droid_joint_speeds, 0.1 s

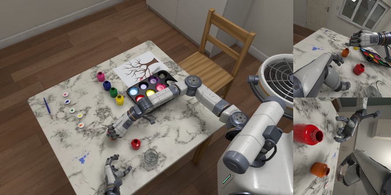R joints 89 46 -86 88 82 -33 -56, 625 -119 842, 79 -9 -61, 12 99 0, 16, tips 14 25 124, 15 67 125, 7 44 63, -10 41 57, -22 41 52. L joints 66 28 -58 58 121 -61 0, 540 9 794, -42 -76 -50, -87 49 -1, 64, tips 15 -8 124, 24 -86 125, 6 -86 125, -10 -40 67, -21 -39 59. Torso joints 358. Camera 375 373 1834, 9 -58 -81, -99 -15 0

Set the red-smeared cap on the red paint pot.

[-0.52, 0.63, 0.68, 0.53, 1.70, -0.49, -2.14, 0.99, 0.000, 0.000, 0.000, 0.000, 0.000, 0.000, 0.000, 0.000, 0.000, 0.000, 0.000, 0.000, 0.000, 0.000, 0.000, -0.08, -0.24, -0.11, 0.24, -0.25, 0.39, 0.29, 0.34, 0.000, 0.000, 0.000, 0.000, 0.000, 0.000, 0.000, 0.000, 0.000, 0.000, 0.000, 0.000, 0.000, 0.000, 0.000, 0.000]
